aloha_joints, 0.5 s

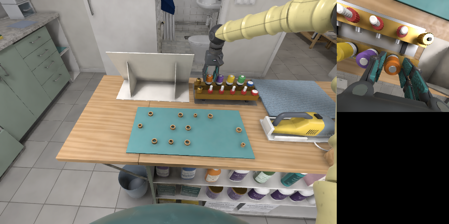R joints 120 26 35 76 -50 -63 31, 903 -267 102, 0 0 -100, 9 100 0, 44. Torso joints 653. Base. Camera 131 -4 623, 70 -3 -72, -4 -100 0
[2.091, 0.461, 0.615, 1.325, -0.874, -1.098, 0.546, 0.39, 0.653, 0.000, 0.000, 0.000]

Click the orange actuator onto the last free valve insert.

[2.188, 0.491, 0.635, 1.321, -0.853, -1.208, 0.519, 0.75, 0.653, 0.000, 0.000, 0.000]
